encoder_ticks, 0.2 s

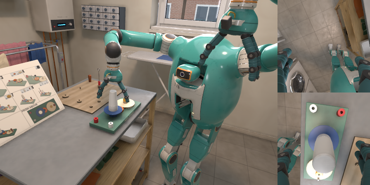R joints 89 64 -73 105 94 -86 115, 457 -197 132, 1 0 -100, 58 -82 1, 126, tips 0 -75 146, 12 74 146, -12 74 146. L joints 116 79 -66 96 118 -115 141, 395 279 405, 0 0 -100, 0 -100 0, 126, tips 0 75 145, 12 -74 147, -12 -74 147. Torso joints 481. Base. Camera 899 482 540, -61 -67 -42, -76 65 5
3060,2771,1214,3239,3118,1068,3356,126,0,-75,146,12,74,146,-12,74,146,3363,2943,1296,3135,3395,741,3647,126,0,75,145,12,-74,147,-12,-74,147,481,0,0,2048

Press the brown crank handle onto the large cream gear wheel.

3072,2774,1222,3238,3131,1054,3354,126,0,-75,146,12,74,146,-12,74,146,3362,2944,1295,3135,3395,741,3647,126,0,75,145,12,-74,147,-12,-74,147,481,0,0,2048
